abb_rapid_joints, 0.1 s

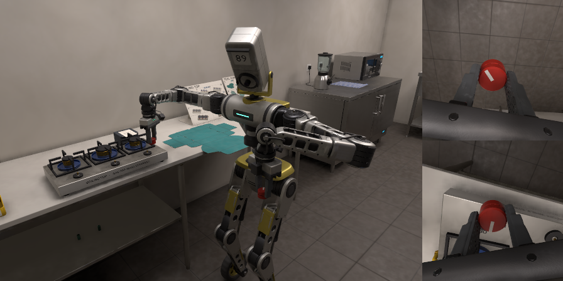R joints 91 87 -82 114 -86 98 -90, 347 -404 165, 0 1 -100, 88 47 0, 35. L joints 81 76 -68 127 96 -101 42, 331 300 171, 0 0 -100, 16 99 0, 35. Torso joints 433. Base. Camera 1011 831 702, -60 -70 -37, -75 66 -3
T_ROB_R: MoveAbsJ [90.9,86.9,-81.8,114.1,-85.8,98.3,-90.4], vmax, fine, tool0;
T_ROB_R: g_MoveTo 34.7;
T_ROB_L: MoveAbsJ [80.6,76.4,-68.1,127.3,95.9,-101.5,41.8], vmax, fine, tool0;
T_ROB_L: g_MoveTo 35.0;
Set_torso [433.2];
Set_base [0.0,0.0,0.0];

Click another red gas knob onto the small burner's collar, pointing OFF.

T_ROB_R: MoveAbsJ [89.6,88.5,-81.4,107.1,-87.8,97.8,-96.4], vmax, fine, tool0;
T_ROB_R: g_MoveTo 0.0;
T_ROB_L: MoveAbsJ [80.6,76.4,-68.1,127.4,95.9,-101.5,41.8], vmax, fine, tool0;
T_ROB_L: g_MoveTo 25.0;
Set_base [-0.2,0.0,0.0];
